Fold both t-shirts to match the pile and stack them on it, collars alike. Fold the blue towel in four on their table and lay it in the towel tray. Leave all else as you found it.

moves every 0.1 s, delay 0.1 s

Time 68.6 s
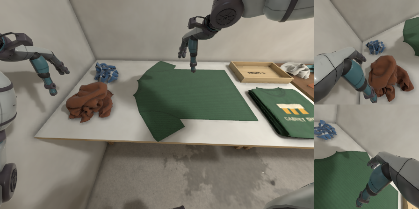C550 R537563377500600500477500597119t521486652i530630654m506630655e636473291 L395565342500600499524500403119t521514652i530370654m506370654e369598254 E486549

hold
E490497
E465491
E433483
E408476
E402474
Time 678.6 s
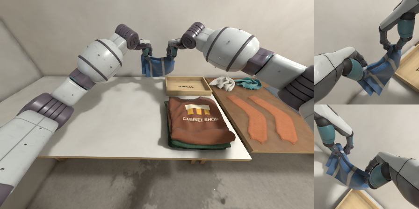C542 R523561439489593536473463589005t522553651i530577654m506578653e613539312 L482561439511593536473538411004t523439650i529415654m506413653e402566315 E500542

B497461500
B498462500
B498463500
B498465500
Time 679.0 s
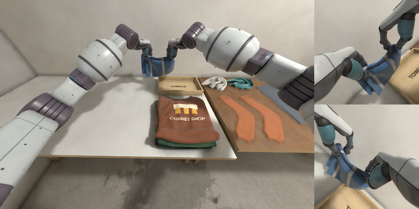C542 R523561439489593536473463589005t522553651i530577654m506578653e613539312 L482561439511592536473538411004t523439650i529415654m506413653e402566315 E500542

B497466500
B497468500
B498469500
B498471500
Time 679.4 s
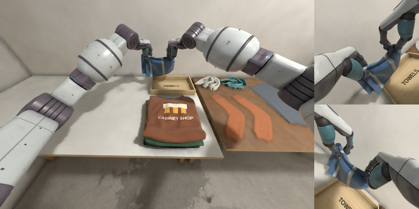C542 R523561439489593536473463589005t522553651i530577654m506578653e613539312 L482561439511592536473538411004t523439650i529415654m506413653e402566315 E500542

B498473500
B498475500
B499477500
B499479500
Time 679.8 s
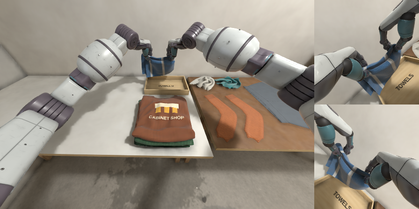C542 R523561439489593536473463589005t522553651i530577654m506578653e611539312 L482562439511593536473538411004t523439650i529415654m506413653e400566315 E500542

B499481500
B499483500
B499486500
B499488500
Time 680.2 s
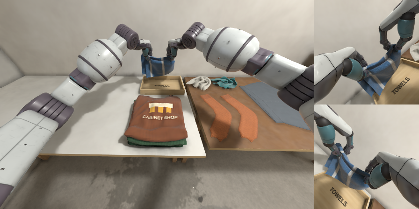C542 R523561439489593536473463589005t522553651i530577654m506578653e612539312 L482562439511593536473538411004t523439650i529415654m506413653e401566315 E500542

B499490500
B499493500
B500496500
hold
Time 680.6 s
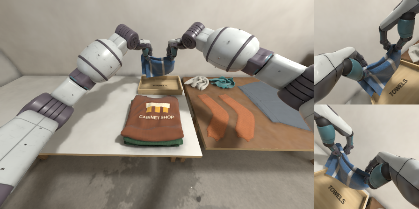C542 R523561439489593536473463589005t522553651i530577654m506578653e612539312 L482561439511593536473538411004t523439650i529415654m506413653e401566315 E500542

hold
hold
hold
hold
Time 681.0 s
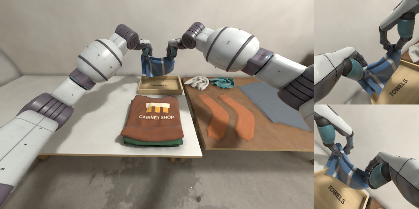C542 R523561439489593536473463589005t522553651i530577654m506578653e613539312 L482562439511593536473538411004t523439650i529415654m506413653e402566315 E500542

hold
hold
hold
hold
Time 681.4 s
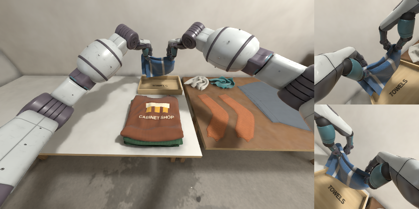C542 R523561439489593536473463589005t522553651i530577654m506578653e613539312 L482562439511593536473538411004t523439650i529415654m506413653e402566315 E500542

hold
hold
hold
hold
hold
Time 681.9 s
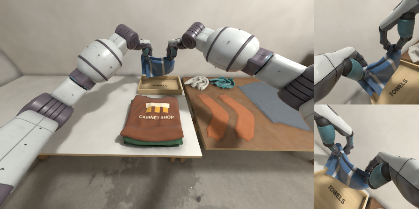C542 R523561439489593536473463589005t522553651i530577654m506578653e613539312 L482562439511593536473538411004t523439650i529415654m506413653e402566315 E500542

Le492488500
Le485477500
Le482470500
Le484469500
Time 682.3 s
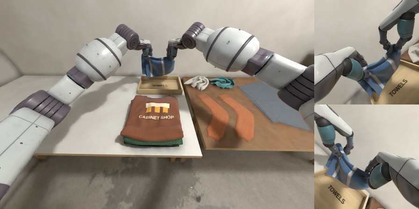C542 R523561439489593536473463589005t522553651i530577654m506578653e613539312 L482562439511592536473538411004t523439650i529415654m506413653e397559315 E500542

Le485469499
Le487469499
Le489469499
Le490468498
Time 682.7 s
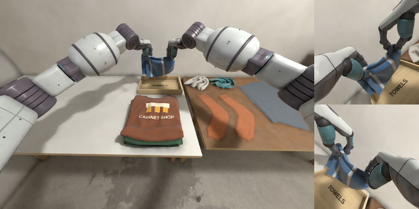C542 R523561439489593536473463589005t522553651i530577654m506578653e613539312 L482561439511592537473538411004t523439650i529415654m506413653e392546315 E500542

L500500499e492470498
Le496482499
hold
hold
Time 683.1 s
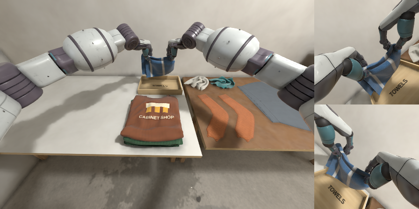C542 R523562439489593536473463589005t522553651i530577654m506578653e613539312 L482562439511592537473538412004t523439650i529415654m506413653e390538315 E500542

hold
hold
hold
hold
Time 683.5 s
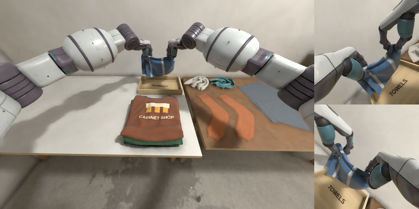C542 R523562439489593536473463589005t522553651i530577654m506578653e613539312 L482562439511592536473538411004t523439650i529415654m506413653e390538314 E500542

hold
hold
R500500501 L500500502
R501501502500501500500 L500501503500501500500
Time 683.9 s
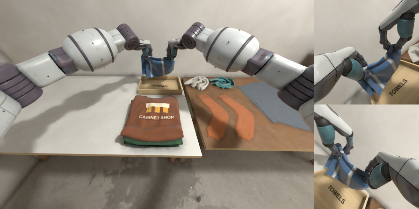C542 R523562439489593536473463589005t522553651i530577654m506578653e613539312 L482562439511592536473538411004t523439650i529415654m506413653e390538314 E500542

R502502504500502500500 L501502506500502500500
R502503505500502500500 L502503509500502500500
R503505507500503500500 L503504512500503500500
R504506509501504500500 L503506515500504500500
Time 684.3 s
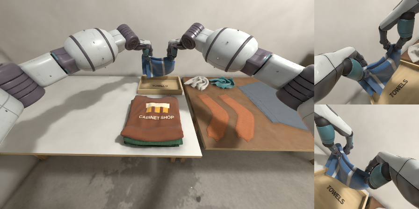C542 R524563441490593536475463589005t522553651i530577654m506578653e611540313 L483563442512593536471538412004t523439650i529415654m506413653e393539316 E500542

R504508510501505500500 L504508516501505500500
R503509510500505500500 L504509516501505500500
R503510508500505500500 L503509515500505500500e512500506
R502510507501505500500 L503509515500505500500
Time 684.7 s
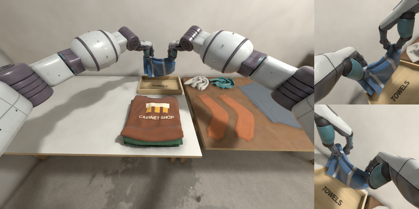C542 R526566445492593536481463591005t522553651i530577654m506578653e609542314 L485566448515593535465538414004t523439650i529415654m506413653e398540318 E500542

R502512506501505500500 L502511514501505500500
R501512506500505500500 L503513513501505500500
R500514504500505499500 L502514513500505500500
R500514503500505499500e495503502 L502513512500504500500
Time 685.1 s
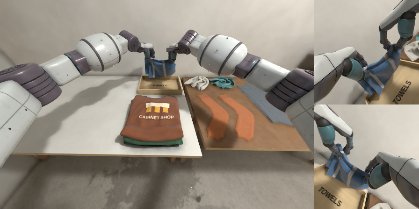C542 R526570447494593537487462592005t522553651i530577654m506578653e607544315 L486570453517593534459538417004t523439650i529415654m506414653e402541320 E500542

R500515503501505500500 L502514511500504500500
R500514502501505500500 L501516509501504500500
R499517501500504500500 L500518507501504500500
R499518501500503500500 L500518505501504500500
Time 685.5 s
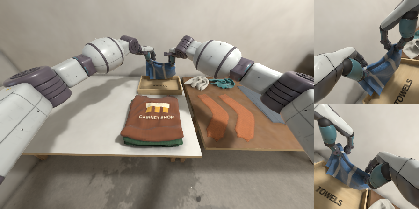C542 R527576448497593538493462592005t521553651i530577653m506579654e605546315 L487576458519593532454537419004t523439651i529415654m506414653e408544322 E500542

R500518499 L500517500500502500500
R502517496500499499500 L500517495500499500500
R502515494500498499500e507505496 L501514491500497500500e490503496
R501513493500498500500e508504496 L500513489500497500500e488502495
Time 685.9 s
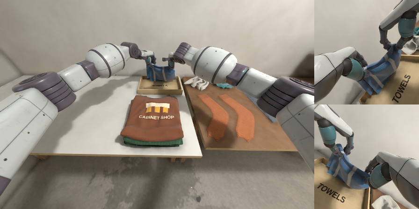C542 R526584447498593537495462593005t521553651i530577653m506579654e604550315 L487584458519593532452538421004t523439651i529415654m506414653e409549321 E500542

R500510493500498501500 L500510489e488502495
R500508494 L500509491500499500500
R501505497500499500500 L500505494
R500504498 L500504496
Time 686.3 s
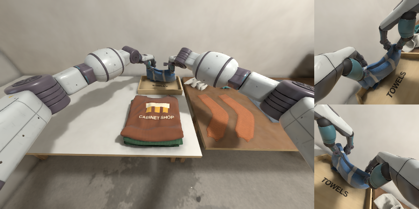C542 R527588445497593538493462592005t521553651i530577653m506579654e607552313 L487588454518593533455538419004t523439651i529415654m506414653e403550319 E500542

hold
R500500499
hold
hold
R500498499500499500500 L500498498500499500500
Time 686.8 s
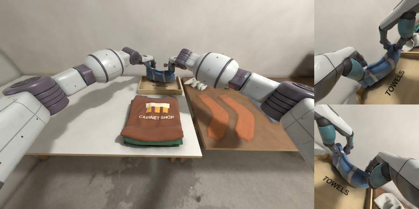C542 R527589444497593537492462592005t521553651i530577653m506579654e608553313 L487589453518593533455538419004t523439651i529415654m506414653e403550319 E500542

R500497498501499500500 L500497495501499499500
R501494495502498500500 L500495492501498499500
R501494493502497500500 L499494489502497499500
R501494492502496501500 L499494487502496499500
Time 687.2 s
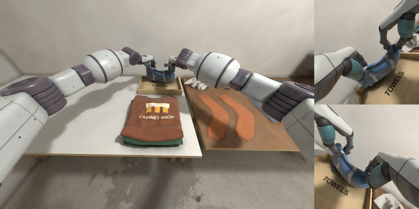C542 R527588443496592539490461592005t521553651i530577653m506579654e610552312 L487588451518592534457539418004t523439650i529415654m506414653e399550318 E500542

R500497491502496501500 L499497485502496499500
R501499491502496500500 L499499485502497499500e485502493
R500500491502496500500 L500500485502497499500
R501501491502496500500 L500501485501497499500
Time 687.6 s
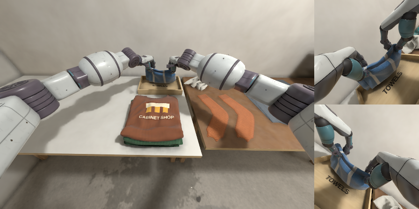C542 R527586440493591541485458590005t522553651i530577654m506579654e614553309 L486586445518591538462542418004t523439650i529415654m506414653e393552315 E500542

R501501490502497501500 L500502486501497499500
R500501492501498501500 L500501489501498499500
R500501495501498500500 L500501493501498500500
R500501498 L500500497
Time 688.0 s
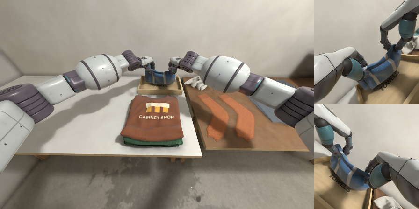C542 R527586436491590543482456588005t522553651i530577654m506579654e617554307 L486586440517590540466544417004t523439650i529415654m506414653e390555312 E500542

hold
L500500500
hold
hold
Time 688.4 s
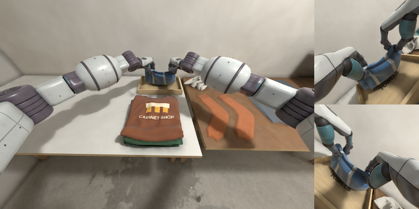C542 R527587436491590543481456588005t522553651i530577654m506579654e618555306 L486587440516590541466544417004t523439650i529415654m506414653e390555312 E500542

hold
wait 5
R500501500 L500501499
R500503499 L500503498
R500506498500499500500 L500506496501499500500
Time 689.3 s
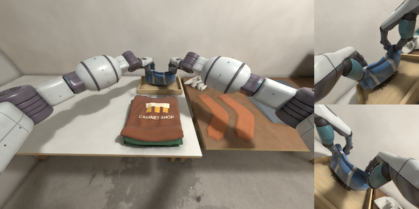C542 R527587436491590543481456588005t522553651i530577654m506579654e618555306 L486587439516590541466544417004t523439650i529415654m506414653e390556312 E500542

R501509497501499500500e504502497 L500509495
R501511496501498501500 L500511494501498499500
R500511496501498501500 L500510494
R500511496501498500500 L500511494501498500500
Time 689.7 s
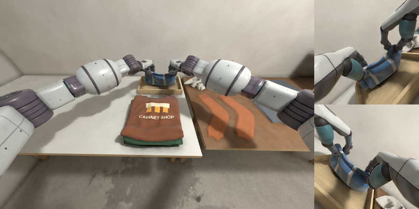C542 R527591434489589544480455587004t522553651i530577654m506579654e619556305 L486591437516589542469545416004t523439650i529415654m506414653e389560311 E500542

R500511497 L499511495e498504498
R500512497500499500500 L500513494500499500500e497504497
R500512497499498500500 L500512495499499500500e499506498
R501512497 L500513495499498500500e501510498
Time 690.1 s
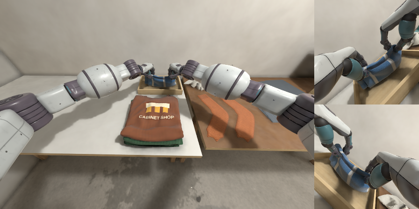C542 R527596433489589543478455587004t522553651i530577654m506579654e620559304 L486596435515589542470545416004t522439650i529415654m506413653e388562309 E500542

R501512498 L500511496e500508498
R500511498500499500500 L500511496500499500500
R500511498499498500500 L500511496499499501500
R500508499 L500508497
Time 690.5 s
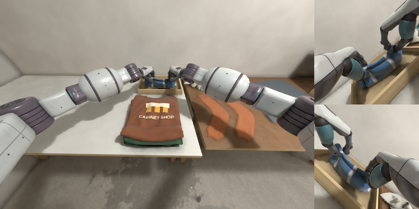C542 R527600432488590543476456586005t522553651i530577654m506579654e620560303 L486600433514589542472545415004t522439650i529415654m506413653e388565309 E500542

R500505500 L500505498500499500500
R500502500
L500501500
hold
